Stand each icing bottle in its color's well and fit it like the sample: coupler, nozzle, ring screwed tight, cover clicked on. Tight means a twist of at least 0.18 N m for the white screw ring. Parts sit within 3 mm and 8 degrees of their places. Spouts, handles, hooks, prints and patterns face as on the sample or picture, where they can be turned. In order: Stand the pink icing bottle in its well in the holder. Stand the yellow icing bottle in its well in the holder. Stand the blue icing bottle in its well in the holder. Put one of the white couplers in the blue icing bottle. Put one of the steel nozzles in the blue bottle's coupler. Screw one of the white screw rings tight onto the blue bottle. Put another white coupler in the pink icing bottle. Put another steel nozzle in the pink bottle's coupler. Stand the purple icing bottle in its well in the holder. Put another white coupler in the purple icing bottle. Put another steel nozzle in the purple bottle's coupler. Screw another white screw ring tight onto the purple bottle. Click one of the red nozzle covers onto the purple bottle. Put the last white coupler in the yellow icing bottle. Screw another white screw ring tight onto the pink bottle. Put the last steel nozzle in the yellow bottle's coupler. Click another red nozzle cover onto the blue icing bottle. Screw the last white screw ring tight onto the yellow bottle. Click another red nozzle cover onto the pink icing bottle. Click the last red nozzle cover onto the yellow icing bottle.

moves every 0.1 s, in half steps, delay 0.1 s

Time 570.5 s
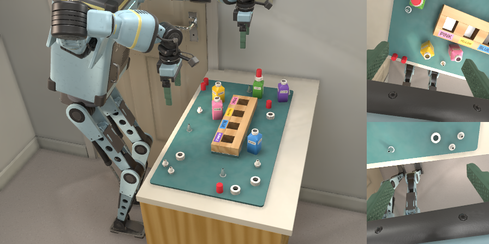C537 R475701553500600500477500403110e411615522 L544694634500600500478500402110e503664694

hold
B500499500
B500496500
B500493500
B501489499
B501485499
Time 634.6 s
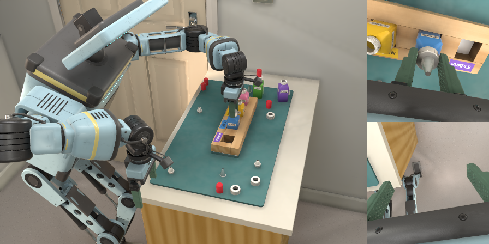C537 R455725465500600500473500404110e391644431 L528739576500600500467500406031e496694645

L500500500500500500500
hold
L500492500
L500474500
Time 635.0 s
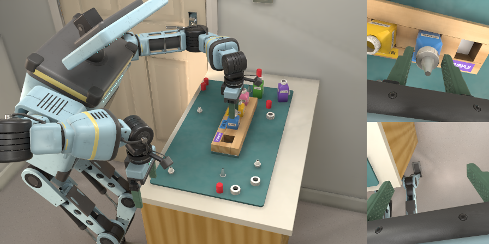C537 R455725465500600500473500404110e391644431 L528739576500600500467500406043e496694645

L496452505
L486434518
L473438537e487468538
L455462560
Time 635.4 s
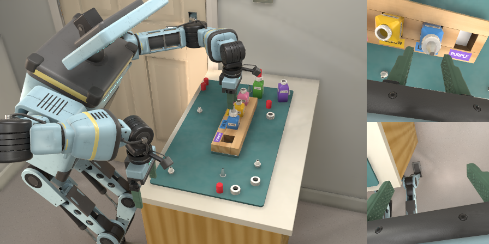C537 R455725464500600500473500404110e391644431 L526728578500600500467500406043e496690646

L442494576
L436520580
L440532577500498500485
L440542577
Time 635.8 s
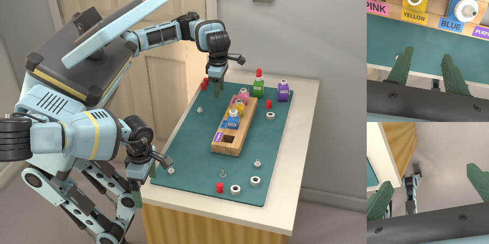C537 R455725465500600500473500404110e391644431 L513728594501600500467500405043e489689662

L443548574
L445556569
L453564561
L461570549
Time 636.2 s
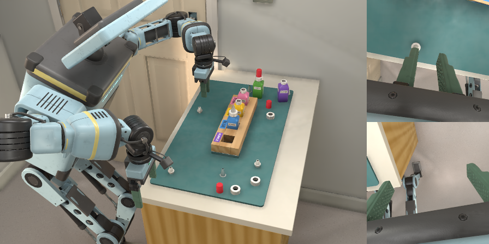C537 R455725465500600500473500404110e391644431 L501739610501600500468500405028e476693680

L474566535
L486552518
L495534507
L499516502
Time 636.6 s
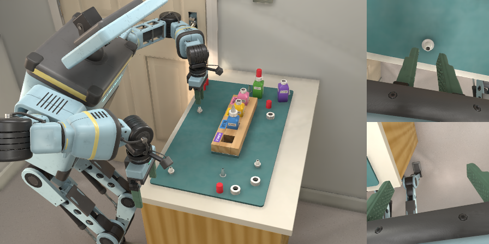C537 R455725465500600500473500404110e391644431 L496752616500600500468500405028e468696687

hold
hold
L501514498e503498499
L499532497
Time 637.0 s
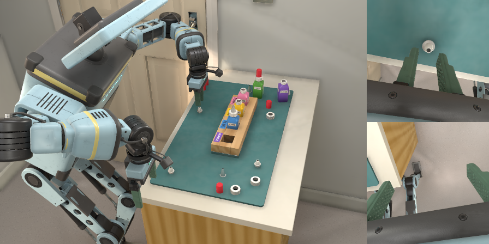C537 R455725465500600500473500404110e391643431 L496753616501600500468500405028e467697688

L501538498
L501534498
L500524500
L500516500
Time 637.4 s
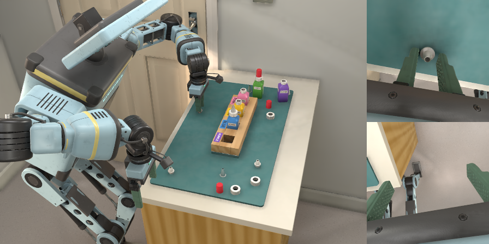C537 R455725465500600500473500404110e391644431 L496761616500600500468500405028e468699687

hold
L500502500
L500500500500500500483
hold
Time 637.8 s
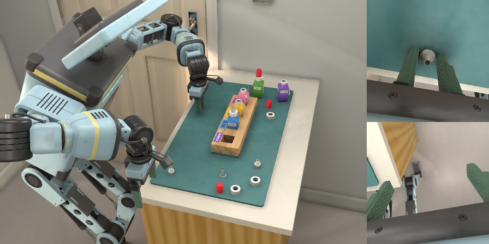C537 R455725465500600500473500404110e391644431 L496762616500600500468500405028e468699687

hold
hold
L500496500
L502482501500506500500
L509466499500510500500
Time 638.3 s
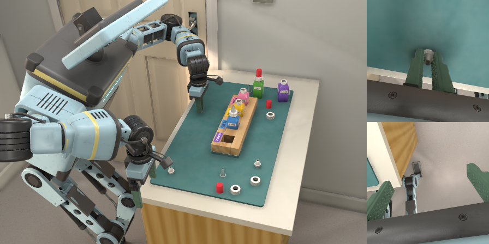C537 R455725465500600500473500404110e391644431 L496762616500600500468500405013e468699687

L526448499500512500500
L546436499500512500500
L561432498500512500500
L572436498502512501500e531478476
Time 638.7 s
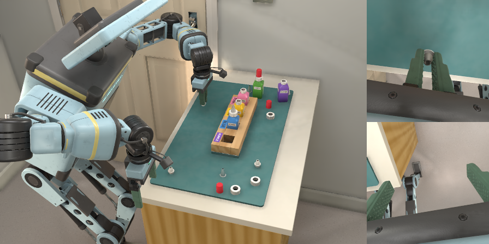C537 R455725465500600500473500404110e391644431 L502751616501600500460500408013e470697686

L581440497502512501500
L582444498500512500500
L582448498500512500500
L585452497500512500500
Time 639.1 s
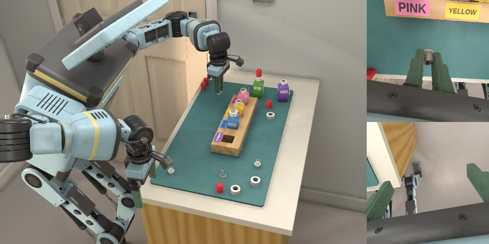C537 R455725465500600500473500404110e391644431 L519738615500600500452500412013e477693679

L583456496500510500500
L576462498501510498500
L556478498501512498500
L539492500501512498500e512488481
